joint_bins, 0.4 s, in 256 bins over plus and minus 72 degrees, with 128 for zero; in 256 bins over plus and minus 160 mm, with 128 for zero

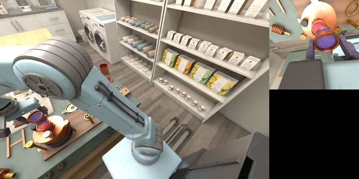R joints -41 26 4 88 -24 78 23, 437 361 230, 0 0 -100, 1 -100 0, 56. Torso joints 418. Base. Camera 0 134 643, 51 -43 -75, -65 -76 0

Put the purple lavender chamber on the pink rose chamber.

126 129 129 129 129 125 132 166 128 128 128 128
